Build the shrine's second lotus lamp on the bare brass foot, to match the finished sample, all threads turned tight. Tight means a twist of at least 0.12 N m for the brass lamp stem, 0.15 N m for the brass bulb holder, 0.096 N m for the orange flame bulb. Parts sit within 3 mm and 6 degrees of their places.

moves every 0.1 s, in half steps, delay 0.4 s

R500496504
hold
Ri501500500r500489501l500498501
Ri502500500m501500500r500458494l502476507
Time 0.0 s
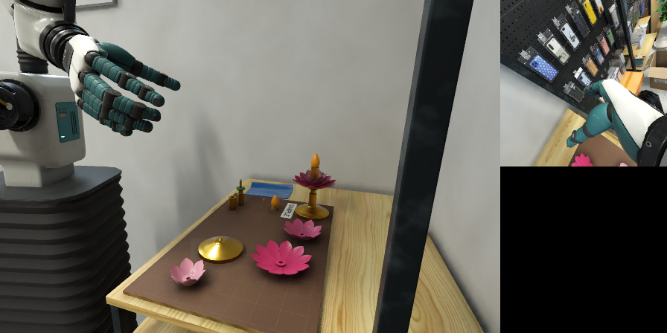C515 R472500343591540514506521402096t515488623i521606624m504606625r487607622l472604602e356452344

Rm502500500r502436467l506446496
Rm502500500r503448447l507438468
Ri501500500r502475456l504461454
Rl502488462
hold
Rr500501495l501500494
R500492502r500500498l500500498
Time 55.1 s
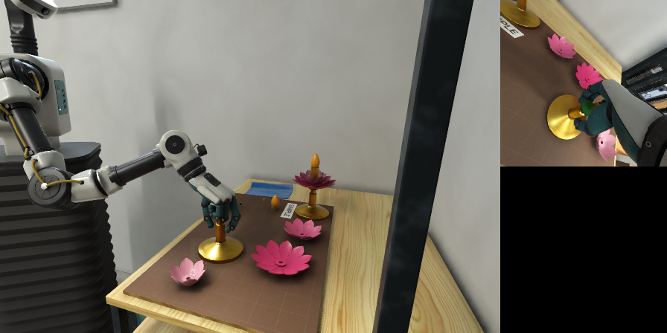C515 R482581410499600499600501501033t515523624i524571626m506571626r490540566l479539560e382555404

R500496498502400500500
R500496500502408500500
R498496504502424500500
R498496502500436500500
R496496500500442500500
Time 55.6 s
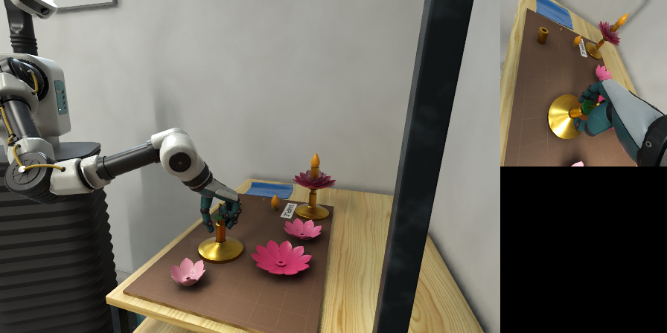C515 R482581410500600499569501572033t515523624i524571626m506571626r490540566l479539560e391544399

R496494504500458500500
R494494504500480500500
hold
hold
hold
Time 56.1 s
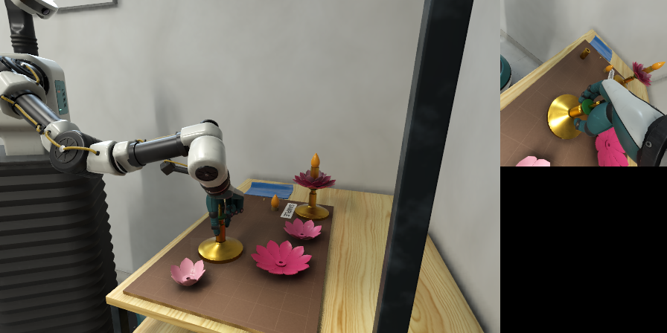C515 R483581409500600500516500599033t515523624i524571626m506571626r490540566l479539560e408531410

hold
hold
R496496504
hold
hold
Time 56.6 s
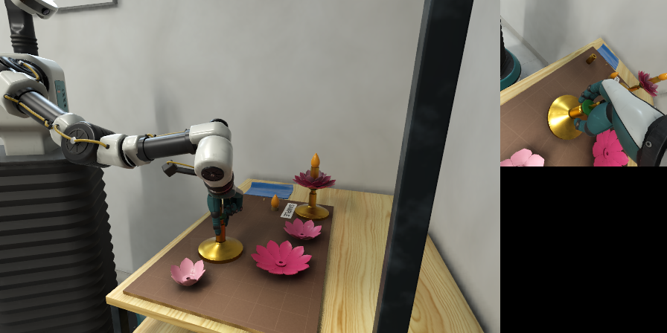C515 R483581410500600500512500599033t515523624i524571626m506571626r490540566l479539560e408530411

hold
Rt500510500i500489500m500494500
hold
Rt500506501i500494500m500494500
Rt500498500i500498499m500494499
Rt501502499i499496499m500498499
Rt501507498i499494499m500498499r500500498l500500498
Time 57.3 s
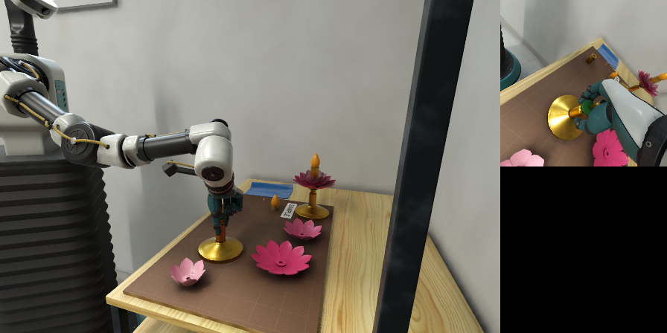C515 R483581410500600500512500599021t515529624i524564626m506567626r490540566l479539560e408531411

Rt501509498i499494499r500500497
Rm500498499l501500497
R496496500500510500500t501509498i499494498m500497499r500500497l501501497
R496496500498534500500r500500497
R494496500498554500500l500500498
R494494502500564500500t501510497i499493498m499496498r500500497l500500498
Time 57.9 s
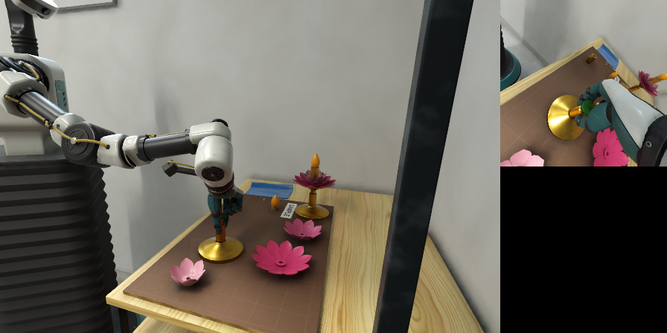C515 R483581410500600500512500599018t515530624i524562626m506564625r490540563l479539558e408531411

R494496502500574500500t502511497i498492498m499495498l500500498
R496496502500586498500r499500497l500501498
R496494504500596498500t503510497m500494498r499501498l500501498
R496494504500600498500
R496496504500600498500r500501499l500501499
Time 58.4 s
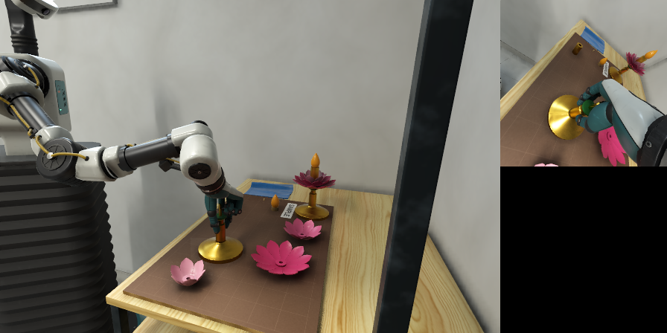C515 R482581410499600499551501586017t514531624i524563626m506565625r491540559l479540554e395542401

R496496504500604498500
R496496504500612500500r500501499l500501499
R498494504500620500500
R498494504500622500500
R498494502498620500500i499491497r500501499
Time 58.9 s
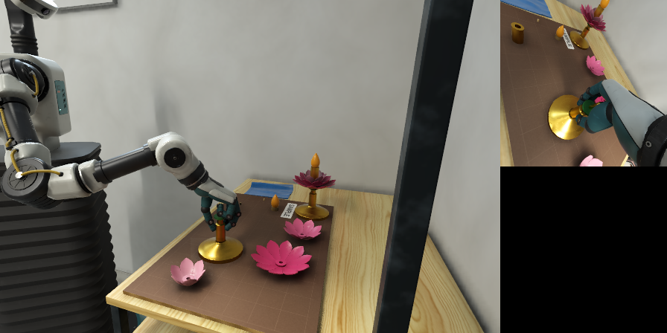C515 R482581410500600500598500522017t514531624i524563626m506564625r490541557l478541552e381552399

R498496502498620500500
R498494504498620502500
R496494504498620502500
R498494504498616502500
R498494504498610502500
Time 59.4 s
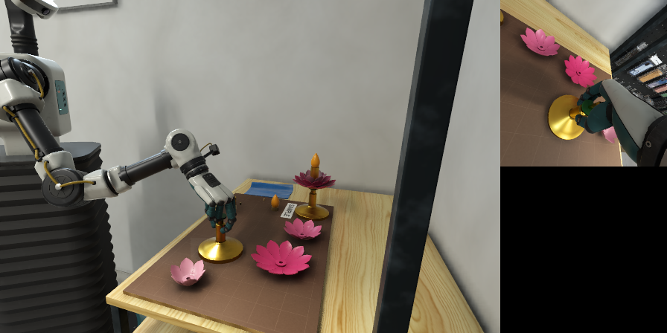C515 R483581410500600501564501423017t515530624i524562626m506564625r490543556l478542551e388560424

R496494504498594500500
R496494504498578500500
R496494504500564500500
R498494502500558502500
R496494502500544500500
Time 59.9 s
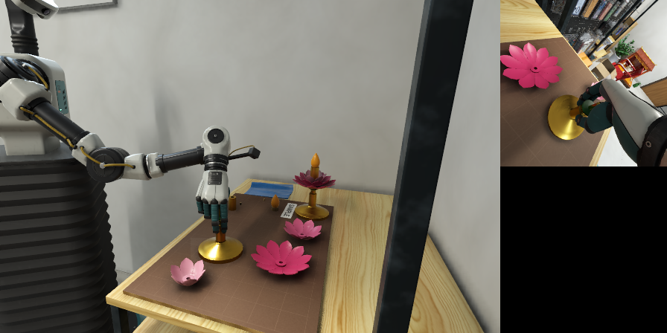C515 R483581410501600500481500402017t515530624i525562626m506564625r490543556l478542551e406545440

R496492504500524500500
Rt502510498i498493498m500496499
Rt502511497i498492498
hold
R496494502500498500500t501508498i499494498m500497499
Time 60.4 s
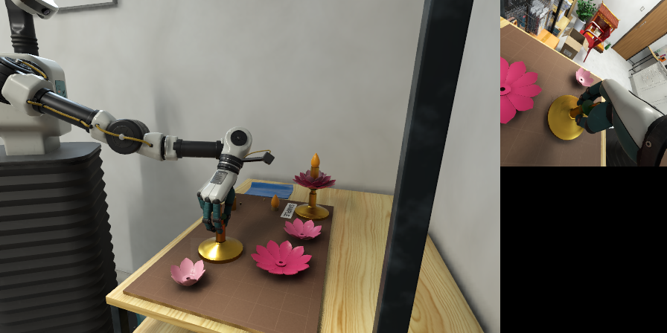C515 R483581410500600500447500415017t515530624i525562626m506564625r490543556l478542551e416529444

R496494502500492500500t500502499i500498499m500499499
R496494502500482500500t500498500i500501500m500501500
R496494502500464500500t500496500i500503500m500503500
R496494502500446500500t500494500i500506500m500505500r500500501
R494496502500436500500t500494500i499508499m500507499r500497503l500500503
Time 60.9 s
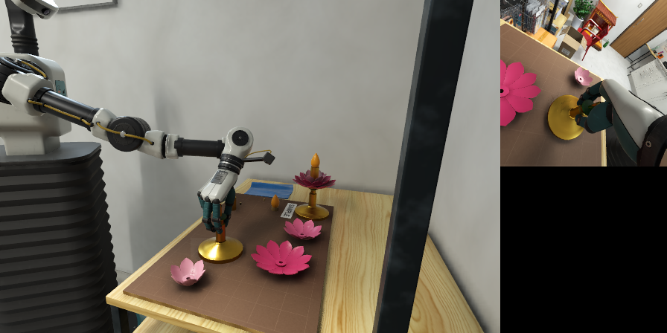C515 R483581410500600500450500414019t515530624i525563626m506565625r490543556l478542551e416529444

R494498502500422500500i499506499m500504499r500498506l501498505
R496498500500408500500i499502499m500502500r500499504l500499503
R496498500500394500500r500500503l501498505
R496496500500388498500i500499500r500500502
R494496502500384498500m500499500
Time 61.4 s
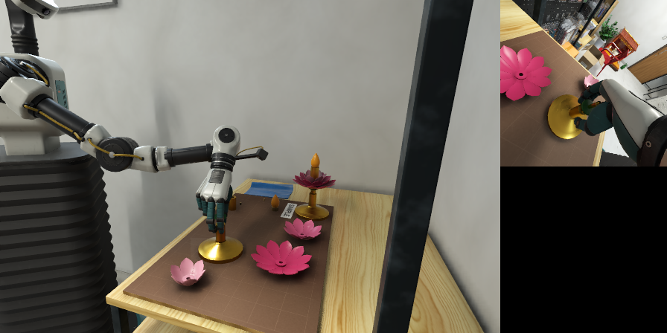C515 R483581411500600500490500400033t515524624i524571625m506571625r490540559l478541554e405546441

R496496502500382500500r500500502l500500502
R496496502500382500500r500500502
R498496500502382500500r500500502l500500501
R498496500502384500500r500500502
R498494500502384500500
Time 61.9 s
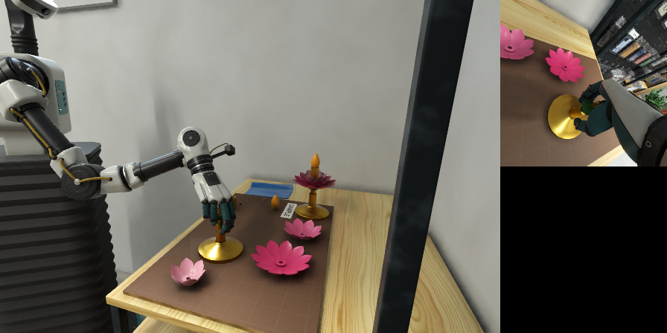C515 R482581411499600500574500433033t515523624i524571625m506571625r490540563l479539558e388560424

R498494500502388500500
R498496498504394500500
R500494498504396500500
R500496498502398500500
R500494500502400500500
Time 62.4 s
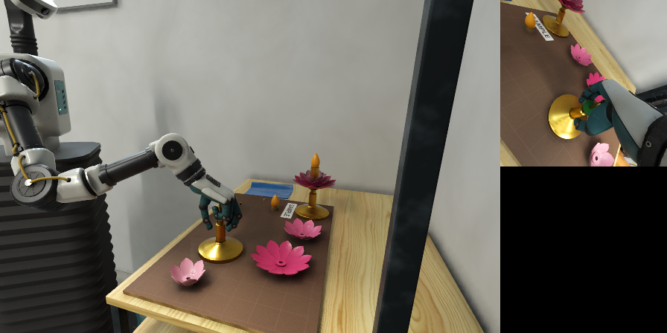C515 R482581410499600498595501532033t515523624i524571625m506571625r490540566l479539559e382553400

R500496502502410500500
R498494502502424500500
R498496502500434500500
R496494500500444500500
R496494504500466500500
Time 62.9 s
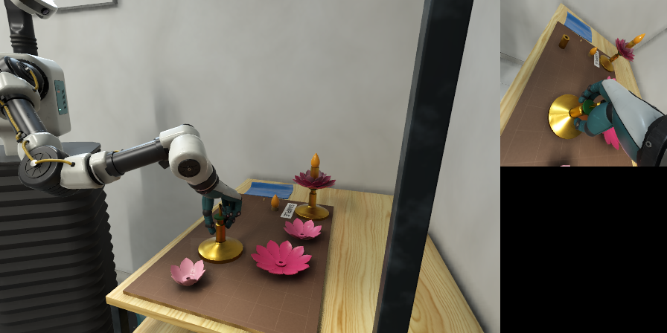C515 R482581410500600499548501588033t515523624i524571625m506571625r490540566l479539559e396541402

hold
hold
hold
hold
Rt500501500i500499500m500498500
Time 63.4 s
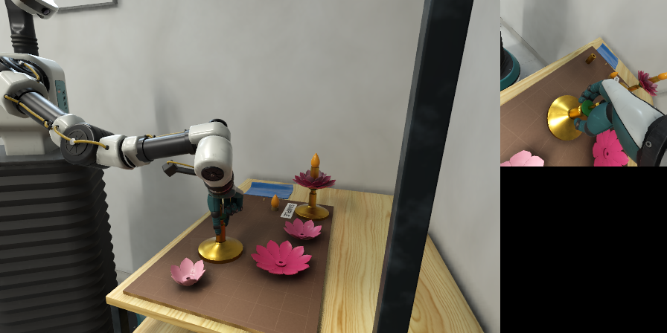C515 R483581410500600500512500599033t515523624i524571625m506571625r490540566l479539559e408531411

Rt500508500i500492500m500492500
Rt501504500i500499500m500498500
Rt500505500i500496500m500495500
Rt500503500i500496500m500495500
Ri500496500m500495500
Rt500498500i500496500m500499500
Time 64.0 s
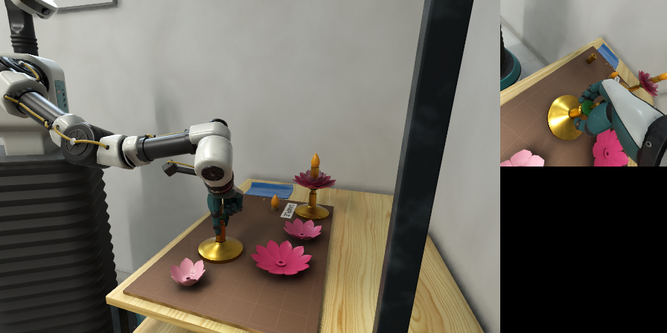C515 R483581410500600500512500599025t515527624i524567625m506566625r490540566l479539559e408531411

Rt500502500i500499500m500498499
Rt501507498i500498499m500496498r500500499l500500499
Rt501511498i499496499m500494498r500500497l501500497
Rt501508498i499497499m500495498
R496496500500516500500r500500497
R496496500500540500500r500500497l500500498
R494496500500558500500i500496499l500500498
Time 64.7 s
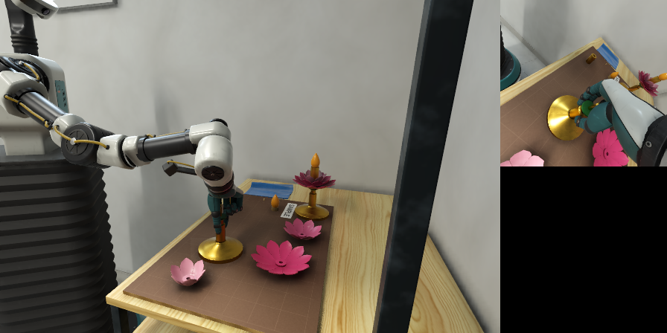C515 R483581410500600500512500599019t515529624i524563625m507564625r490540565l478539559e408531411

R494496502500566500500t500508498m499494498r500500497l500500498
R494496502500578500500t501509498i499495499m499493498r500500497l501501498
R496496502500590500500t502510497m499492497l501501498
R496496502500598498500r500501498l500501498
R496496502500600498500t502509498i499495498l500501498
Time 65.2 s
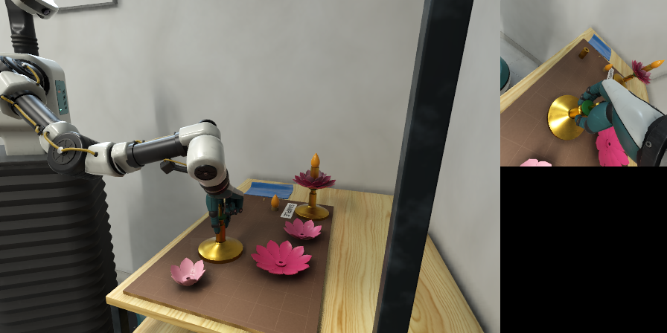C515 R482581410500600500538501593019t515530624i524563625m507564626r490540561l479539555e397540403

R496496504500602498500r499501498
R496496504500606500500
R496496504500610500500r499501499l500501499
R496496502498616500500
R496496502498618500500
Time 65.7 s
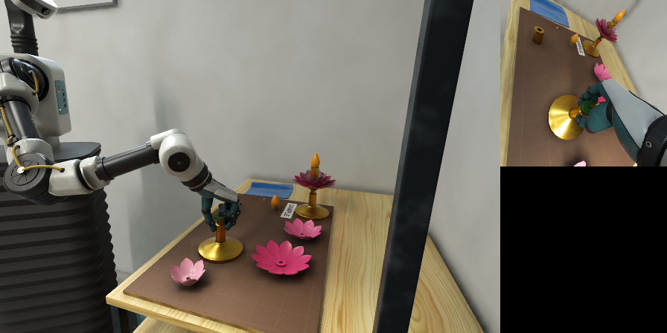C515 R482581410500600500591500541018t515531624i523563625m506564626r491541558l479541552e382551398

R496496502498620500500r500502499
R498496504498620500500
R498496504498620502500
R498496504498620502500
R498496502498616502500
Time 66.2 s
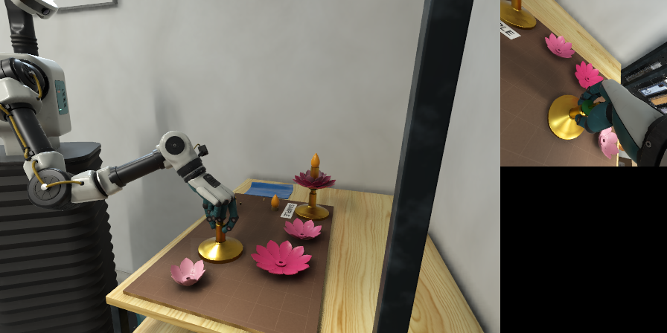C515 R482581410500600501587501451018t515531624i524564625m506564626r490542556l478542551e386560420

R498496502498608502500
R496496502498590502500
R496494504498572500500
R496496502500560500500
R498496502500556500500t500509498
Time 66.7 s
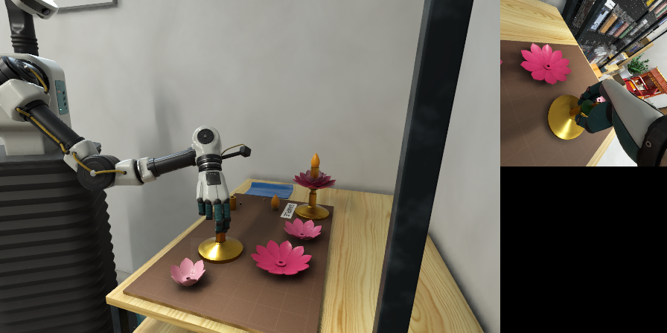C515 R483581410500600501507501400018t515531624i524563625m506563625r490543556l478542551e403548439

R496494502500540500500
R496494504500520500500
hold
hold
R496496502500494500500t500508498m500494498
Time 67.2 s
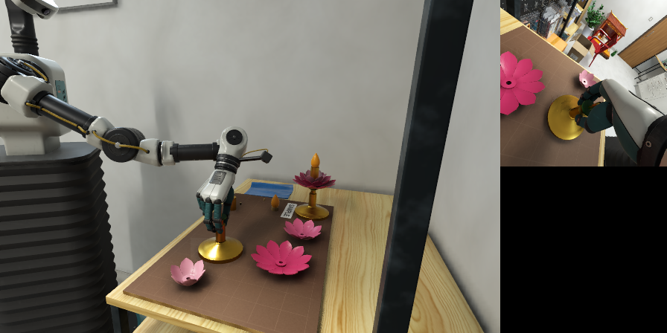C515 R483581410500600500449500414018t514530624i524563625m506563625r490543556l478542551e416529444

R496496504500484500500t500504499i500498500m500497499
R496496504500464500500t500499500i500501500m500501500
R496496504500446498500t500497500i500502500m500503500
R494496502500436498500t499495500i500504500m500504500
R496496502500424500500t500493500i500506500m500507500r500499502l500499501
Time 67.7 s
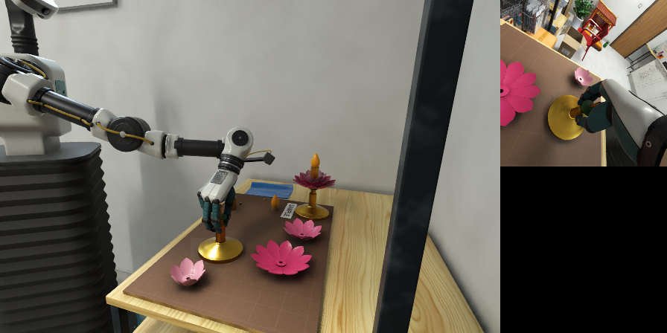C515 R483581410500600500449500414018t514530624i524563625m506563625r490543556l478542551e415530444

R496496500500408500500t500495500i500506500r500498506l501498505
R496498500500396500500i500502500m500503500r500498504l500498504
R494498500500388500500r500497504l501497504
R496496500500384500500r500498504l501498503
R496494500500384498500
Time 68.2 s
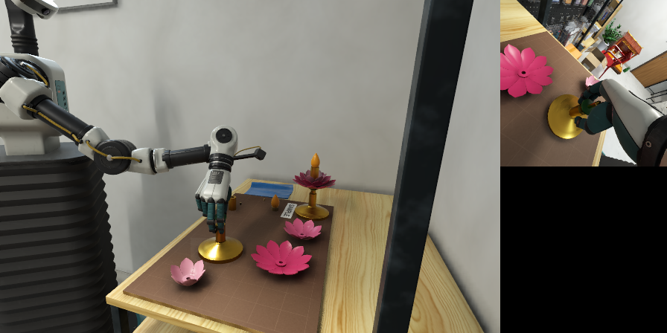C515 R483581411500600501497501400030t514524624i524570625m506570626r490543557l478541551e402550439

R498494500500384498500
R498496500500384498500r500500502l500500501
R498496502502384500500
R496496500502384500500r500501501l500501501
R498494500502386500500r500501501
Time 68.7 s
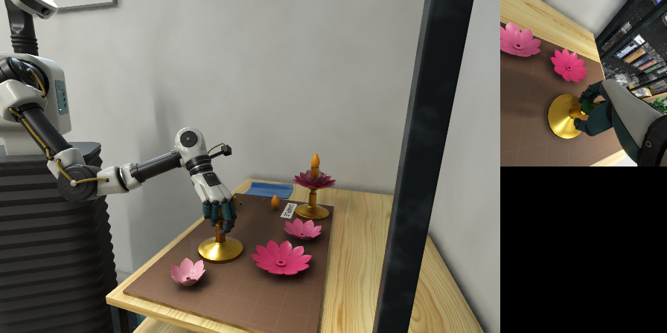C515 R482581410499600500579500439033t515523624i524571625m506571626r490539564l479538557e386560419

R498496498502392500500l500501501
R500494500504396500500
R500496498502398502500
R500494498502400500500
R500494500502410500500
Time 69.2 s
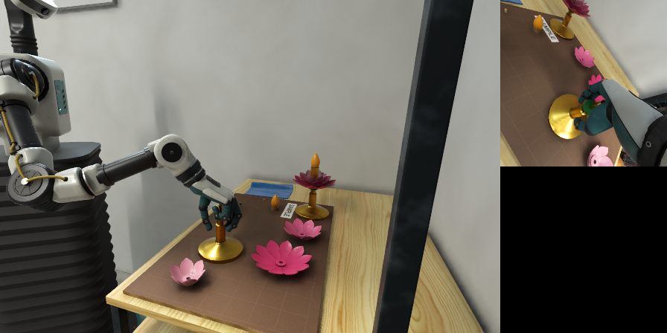C515 R482581410500600498592501539033t515523624i524571625m506571626r490540566l479539559e383550398

R500494500502424500500
R498496502500432500500
R496496502500442500500
R494494504500462500500
hold
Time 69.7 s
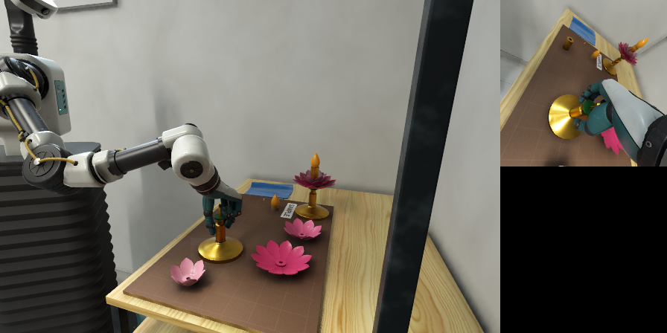C515 R482581410500600500538500593033t515523624i524571625m506571626r490540566l479539559e399539404

hold
hold
Rt500501500i500499500m501498500
Rt500508500i500492500m501492500
Rt501505499i500498500m500497499
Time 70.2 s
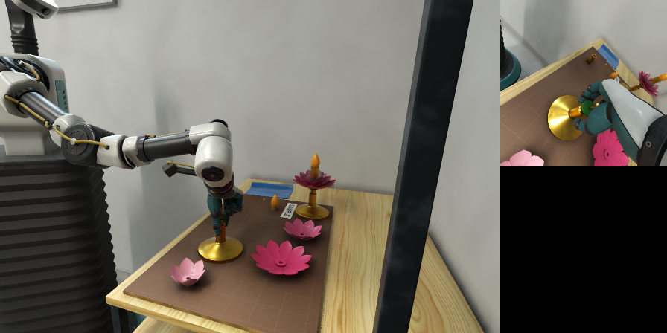C515 R482581410500600500511500599033t515523624i524571625m506571626r490540566l479539559e408531411

Rt500505500i500495500m500494500
Rt500504500i500495500m500494500
Rt500502500i500495500m500495500
Rt501500500i500499500m500499499
Rt501504499i499499499m500497498r500500499
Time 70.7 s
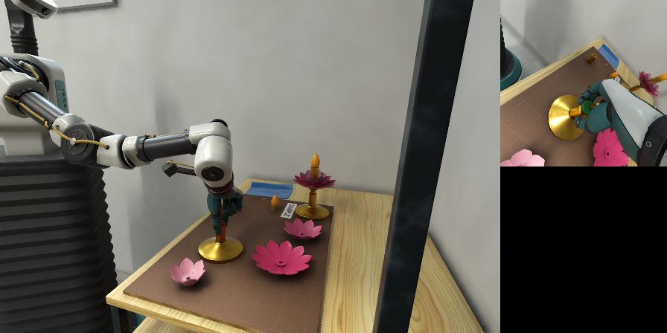C515 R482581410500600500511500599023t515528624i524566625m506566625r490540566l479539559e408531411

Rt501508498i499498499m500496498r500500497l501500497
R496496500500514500500
R496496500500538500500i500497499m499495498r500500497
R496496500500556500500r500500497l500500498
R494496502500562500500t500508498i499496499m499494498l500500498
R496496502500574500500t500509498i499495499r500500497l500501498
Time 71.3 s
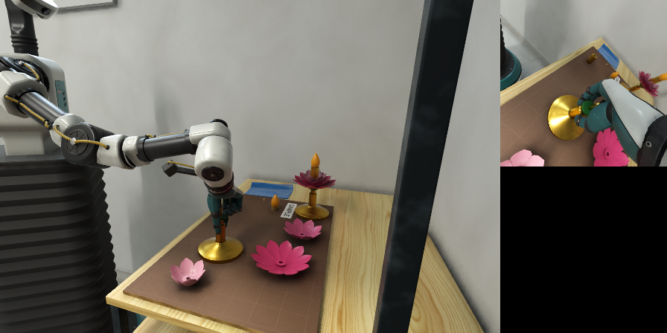C515 R482581410500600500514500599018t515530624i524563625m507564625r490540563l479539557e407532410

R496496502500586500500t501510498m500493498r500500497l501501498
R496496504500596498500l501501498
R496496504500598498500r500501498l500501498
R496496504500600498500t502509497m500492497r500501498
R498496504500604500500
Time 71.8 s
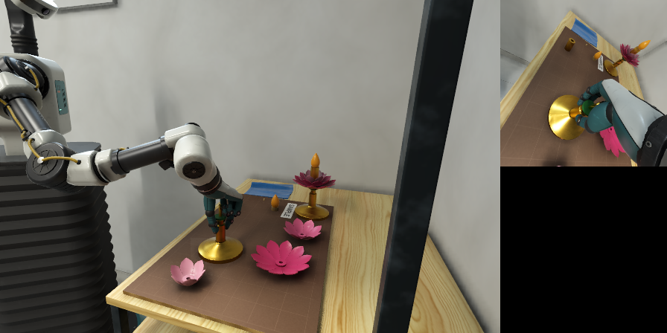C515 R482581410499600499565501576017t514531624i524563625m506564625r490540560l479540554e391544399

R498496504500610500500i499494498r499501499l500501499
R498496504500616500500
R496496502498620500500
R496496502498620500500r500501499
R496496502498620500500
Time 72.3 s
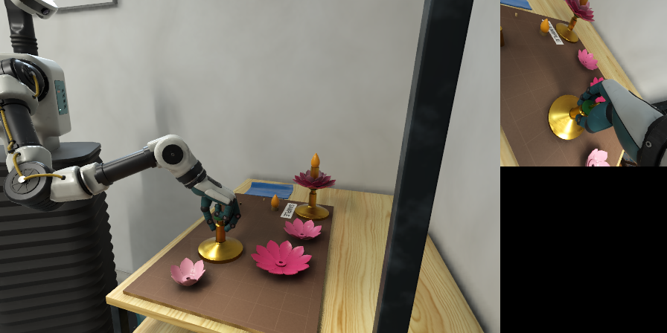C515 R482581410499600501600501493017t515531624i524563625m506564626r490541557l478541552e381555403

R498496504498622502500
R498496504498620502500
R498496504498616502500
R496496502498610502500
R496496502498596502500
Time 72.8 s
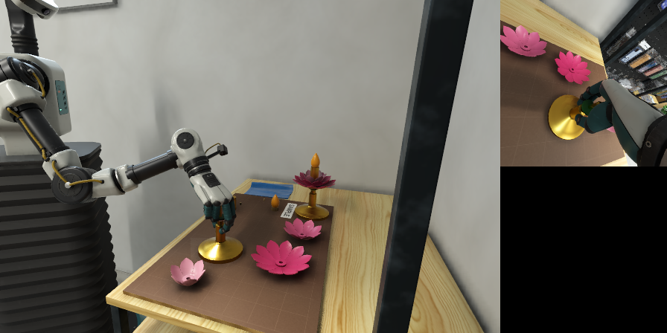C515 R483581410500600501548501412017t515531624i524563625m506564625r490542556l478542551e391559429

R496494504498578502500t500509498i499496499m500494498r500501500
R496496504500562502500t500508498m500495498
R496496502500556500500
R496494502500544500500t500509498i499495499m500494498
R496494504500524500500
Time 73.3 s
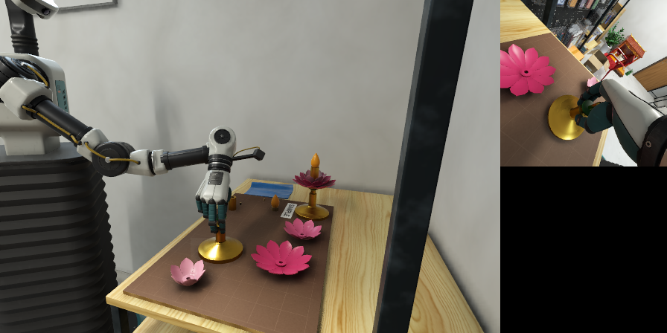C515 R483581410500600500475500403017t515531624i524562625m506563625r490542556l478542551e409542442

Ri499496499
Ri499495498m499493497
hold
Rt500507498i499496499m500495498
R496496504500494500500t500502500i500499500m500498500
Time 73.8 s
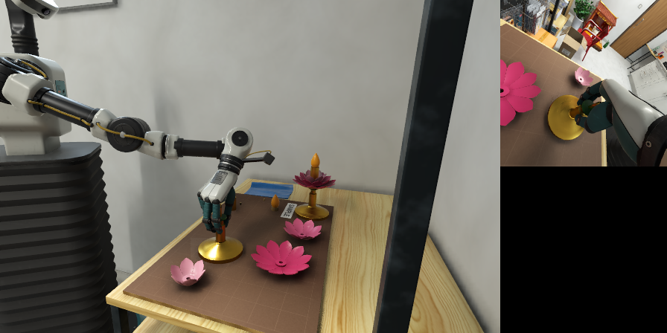C515 R483581410500600500447500415017t515531624i524563625m507564626r490543556l478542551e416528444

R496496504500484500500t500499500i500501500m501501500
R496496504500466500500t500497500i500503500m500503500
R494496502500446500500t500495500i500505500m500505500
R496496502500436500500t500493500i499507500m500507500r500499502l501498502
R496496500500424500500i499506500m500506499r500498506l501497503
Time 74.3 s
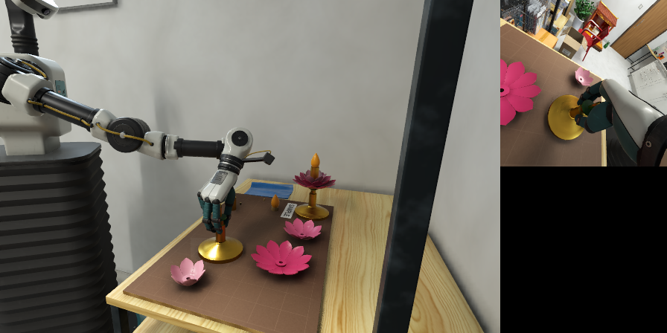C515 R483581410500600500451500413019t516530624i524564626m506564626r490543556l478542551e415530444

R496496500500410500500i499503500m500502499r500499504l501498506
R494498500500394500500i500499500r500499503
R496496502500388500500i500499500r500500502l500500503
R496496500500384498500l500500502
R496496500500384498500r500500502l500500502
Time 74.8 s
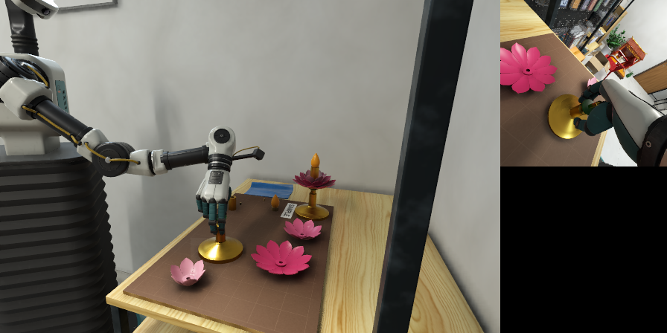C515 R483581411500600500505500400034t515523624i523572626m507572625r490541561l479539555e402550439

R496496500502384500500r500500502
R498494502502382500500r500500502
R498494502502384500500r500500502l500500501
R498496500502384500500
R498496500502388500500r500499501
